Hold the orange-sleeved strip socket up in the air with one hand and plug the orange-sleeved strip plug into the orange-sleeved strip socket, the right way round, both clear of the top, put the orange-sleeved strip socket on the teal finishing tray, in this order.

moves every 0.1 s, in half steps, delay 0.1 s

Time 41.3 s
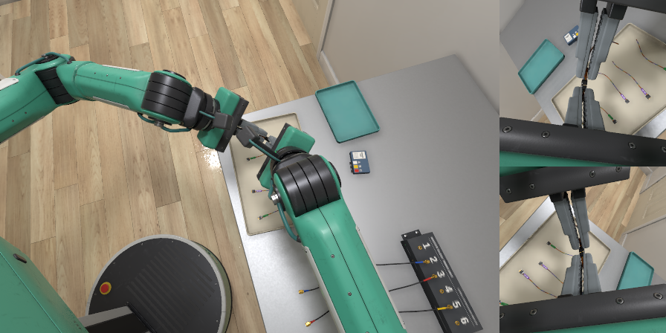C569 R504632314481573566550449570004e542605190 L498635320572570500451551429004e380627356

R488500505
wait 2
R487500507
R486500508
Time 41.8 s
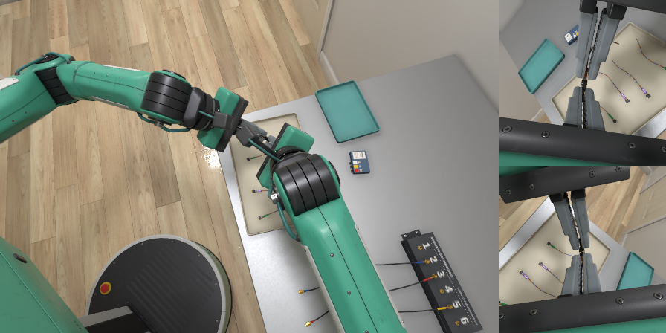C569 R504632314481573566550449570004e542605191 L498635320572570500451551429004e379627356

hold
hold
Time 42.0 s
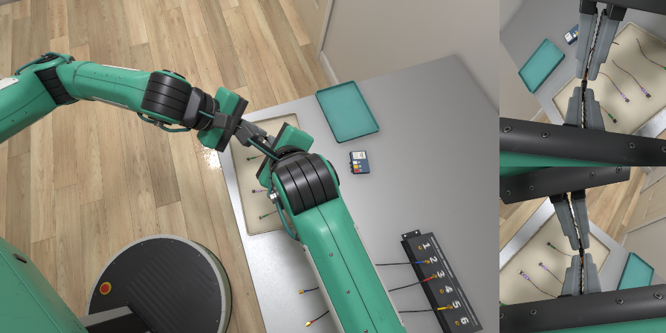C569 R503632315481573566550449570004e542605191 L498635320571570500451551429004e379627356

hold
hold
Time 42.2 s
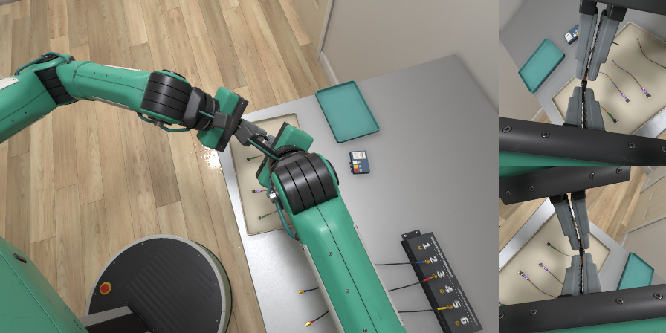C569 R503632315481573566550449570004e542605191 L498635320571570500451551429004e379627356

hold
hold
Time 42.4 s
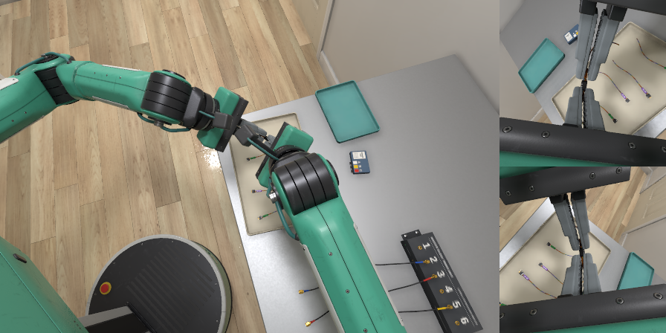C569 R503632315481573566550449570004e542605191 L498635320571570500451551429004e379627356

R493500501
R497498497
R500496494
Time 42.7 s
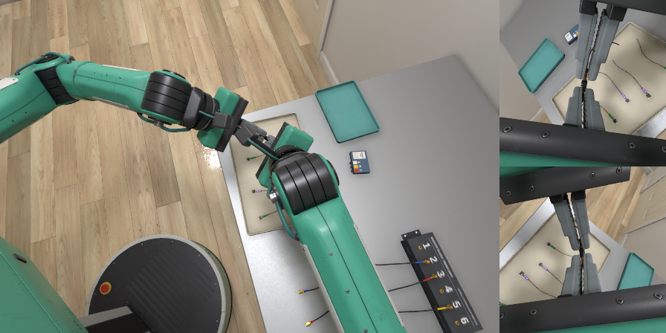C569 R503632314481573566550449570004e542605191 L498635320572570500451551429004e379627356

R503496494
R503496494
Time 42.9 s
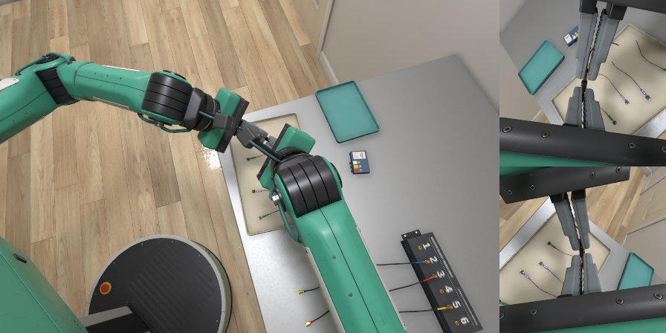C569 R504631314480572566550449570004e542605190 L499635320572569500451551429004e380627356

hold
R500498497
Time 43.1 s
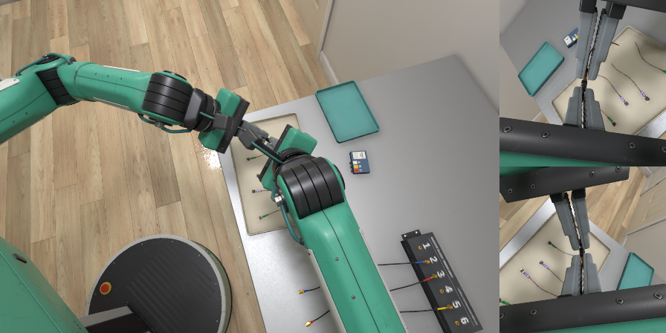C569 R504631313480572566550449570004e542605189 L499635319572569499451551430004e380627356

hold
hold
L496498501500500500516
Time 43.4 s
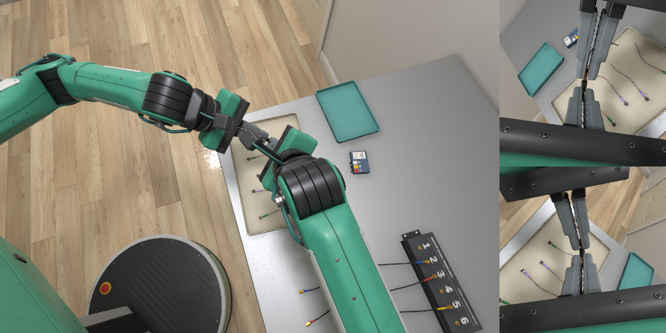C569 R504631313480572566550449570004e542605189 L499635319572569499450551430004e380627356

hold
hold
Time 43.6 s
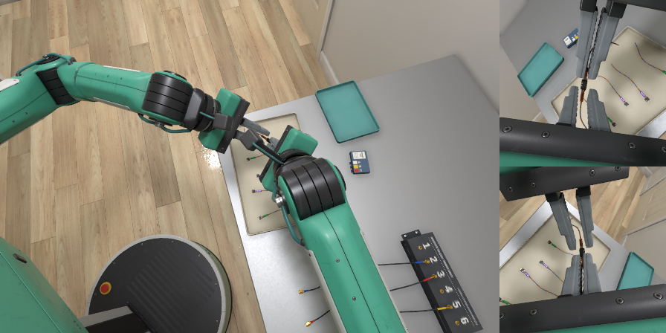C569 R505631313480572566550449570004e542605189 L499635319572569499450551430020e380627356

hold
R499498499 L492492500
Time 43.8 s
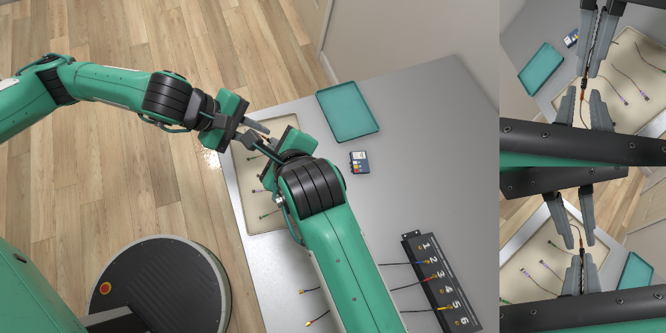C569 R505631313480572566550449570004e542605188 L499635319572569499450551430020e380627356

L482482501501500499500
L467468500502500496500
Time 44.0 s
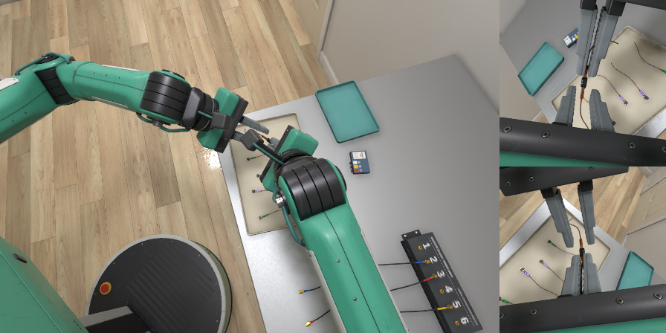C569 R505631313480572566550449570004e542605188 L498634319572569499450551430020e379627356

L455454498499500493500
R505496506501502501500 L449448498500500492500
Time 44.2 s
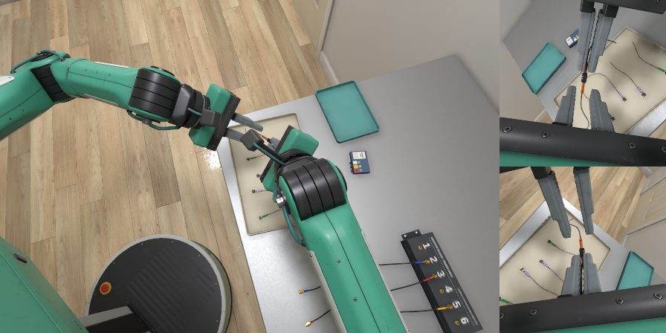C569 R505631313480572566550449570004e542605188 L494630319574567499452552430020e377626357

R522492515504508507500 L448446497500500492500
R549488526507514513500 L453450497499500490500
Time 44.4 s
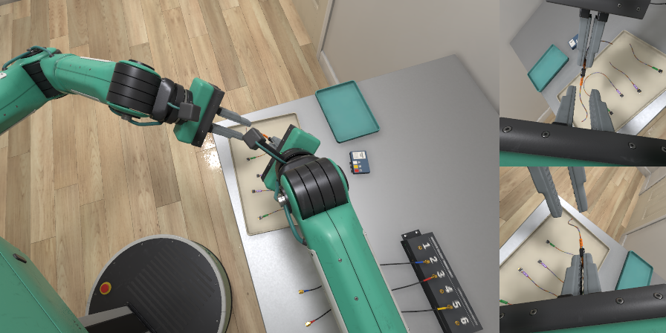C569 R506631314480571567551449569004e542605188 L488624319576565499453554430020e373625359

R572484537506520519500 L463458496499502490500
R582486544506524521500 L475472496500502494500
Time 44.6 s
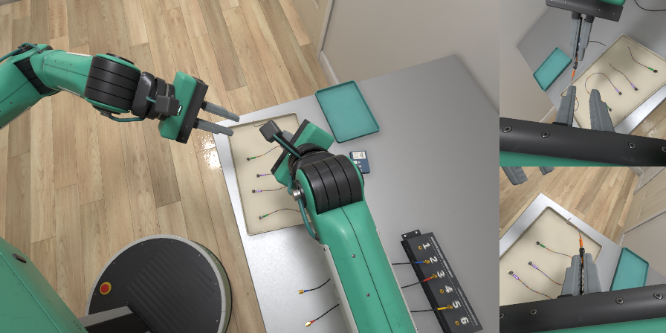C569 R513630317480569570558451565004e542605188 L484619319579562499456555430020e369624360

R583490548506526521500 L489488500500500497500
R578502548503526521500 L497496500
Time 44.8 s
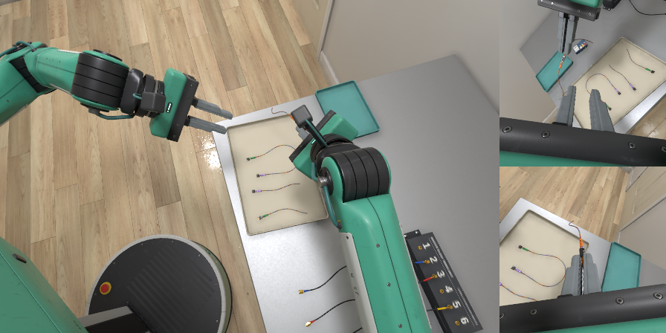C569 R523628322481565573568455558004e542606190 L481617318580561499456556430020e367623361

R569512548502528520500e497506535
R559522549501530518500e496508539
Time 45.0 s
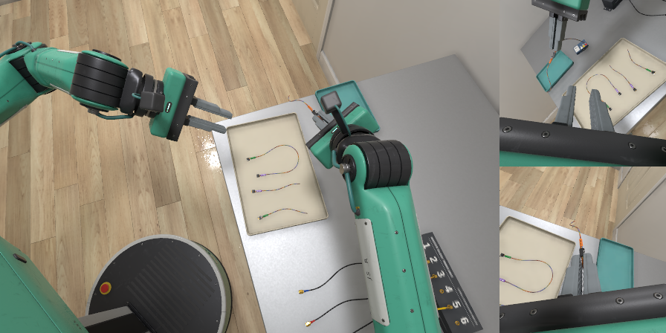C569 R531629328482563576577461550004e541608193 L482617319580560499456556430020e366623361

R552528547501530518500
R545534545501530518500
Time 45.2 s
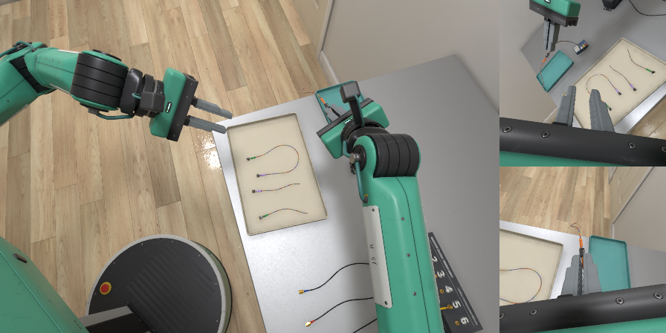C569 R538632333486562577585467541004e541608197 L482617319580560499456556430020e366623361

R540540542499532517500
R534544539498532515500
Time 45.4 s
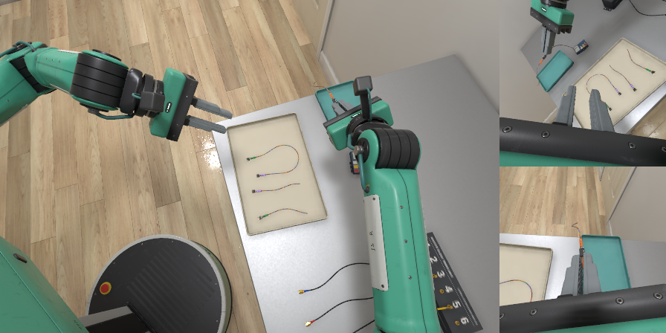C569 R543636338491561579592474531004e540611201 L482617319580560499456556430020e366623361

R528544536497532517500
R524544532497532517500
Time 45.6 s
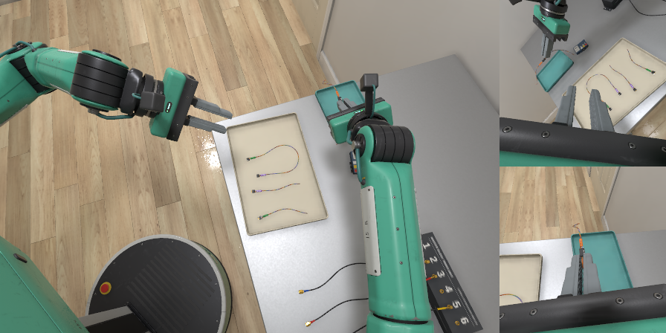C569 R547642342496561579596481520004e539613205 L482617319580560499456556430020e366623361

R519546526498532515500
R515546519498532515500
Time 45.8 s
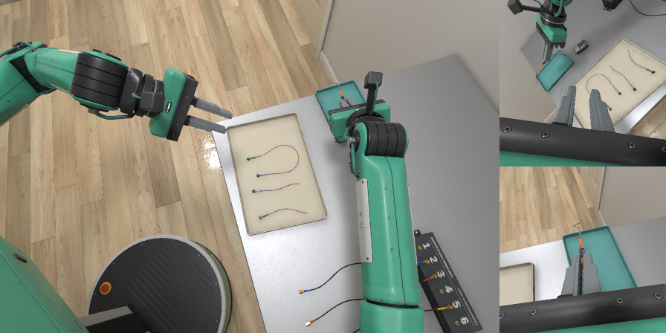C569 R550647346501562578599487508004e537614210 L482617319580560499456556430020e366623361

R512546513498530515500
R508548509498526513500
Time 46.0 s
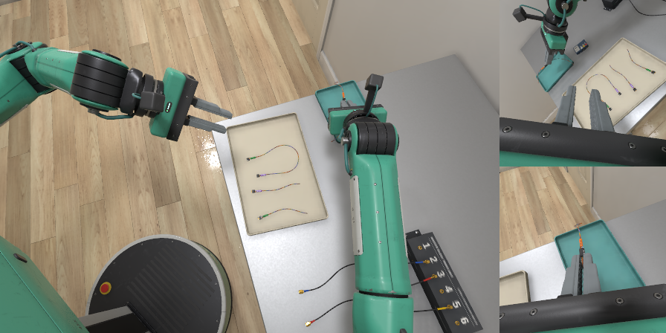C569 R552652348507563577600494496004e536617212 L482617319580560499456556430020e366623361

R503554503500518508500
R500550500501510504500
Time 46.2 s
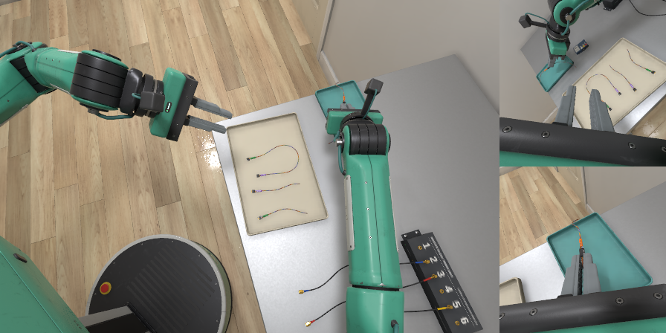C569 R553658349511564576599498487004e534619214 L482617319580560499456556430020e366623361

R499538499
R497526497
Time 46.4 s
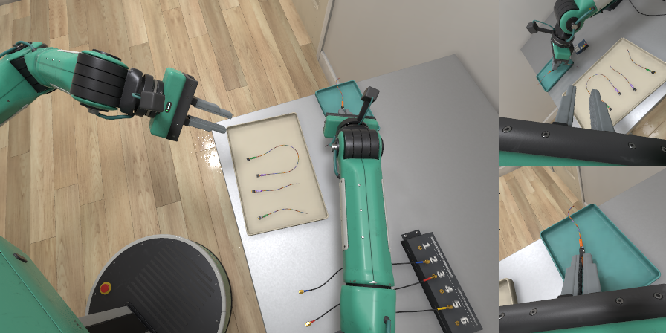C569 R553664349512564576599500485004e533622215 L482617319580560499456556430020e366623361

R497516497
R499510499
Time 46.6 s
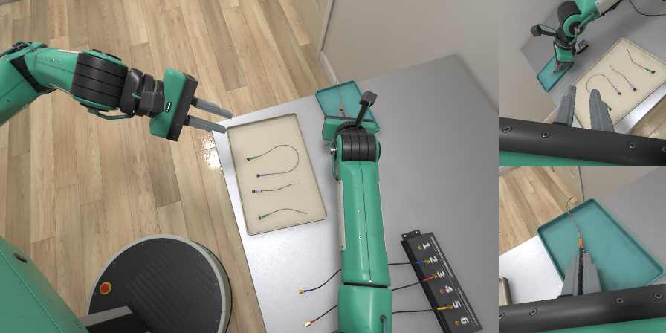C569 R553667349512564576599500485004e532624215 L482617319580560499456556430020e366623361

R499506499
R497504500
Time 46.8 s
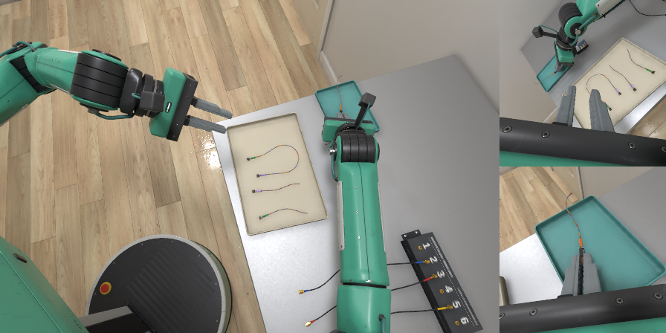C569 R553668349512564576599500485004e532625215 L482617319580560499456556430020e366623361

hold
hold
hold
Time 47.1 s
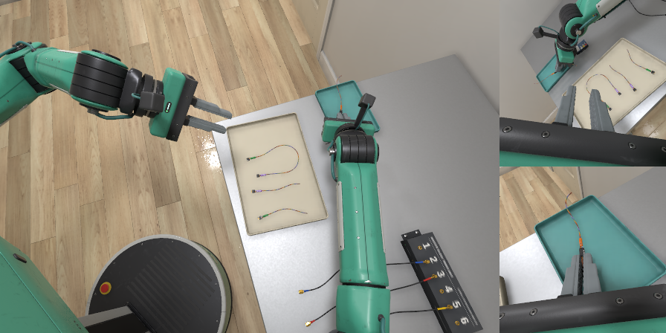C569 R553668349512564576599500485004e532625215 L482617319580560499456556430020e366623361

hold
hold
L500498500
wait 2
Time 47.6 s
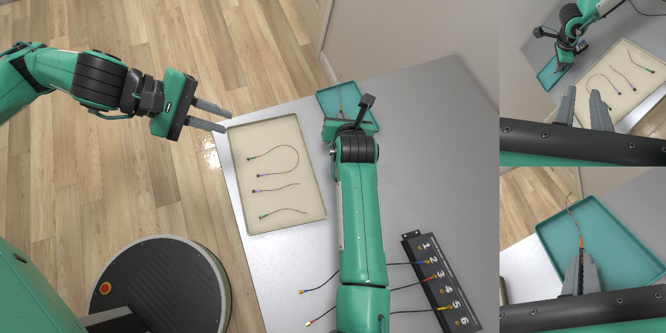C569 R553668349512564576599500485004e532625215 L482617319580560499456556430020e366623361

hold
R499498499
hold
R499496499
R497496500500500500516
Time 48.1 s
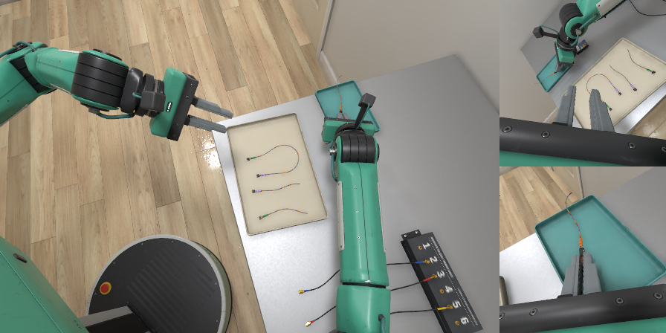C569 R553668349512564576599500485004e532625215 L482617319580560499456556430020e366623361

hold
hold
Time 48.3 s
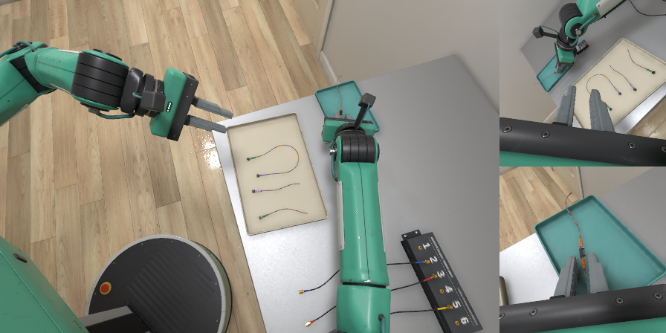C569 R553668349512564576599500485020e532625215 L482617319580560499456556430020e366623361

hold
R497494497
R497484497
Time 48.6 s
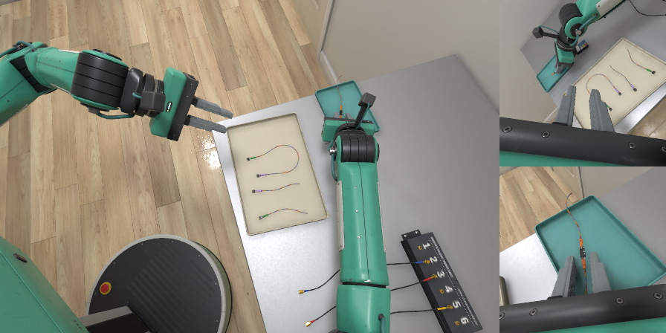C569 R553668349512564576599500485020e532625215 L482617319580560499456556430020e366623361

R499470496
R496444487
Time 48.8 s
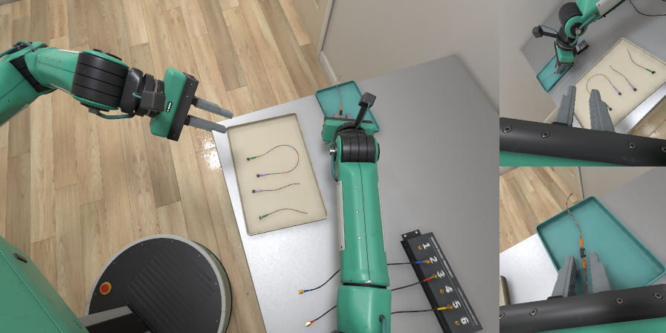C569 R553666349512564576599500485020e532624215 L482617319580560499456556430020e366623361

R495420474e521464478
R491412461
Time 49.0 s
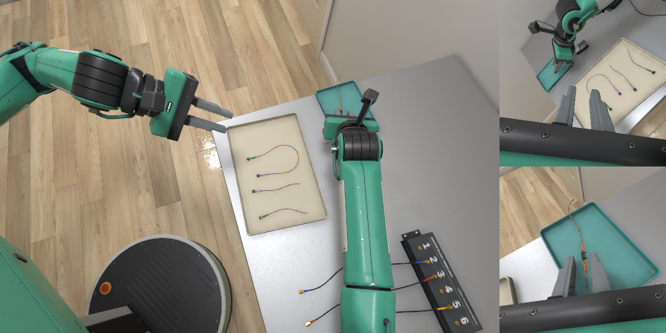C569 R553661348512564576599500485020e534622213 L482617319580560499456556430020e366623361

R490420452
R492438453
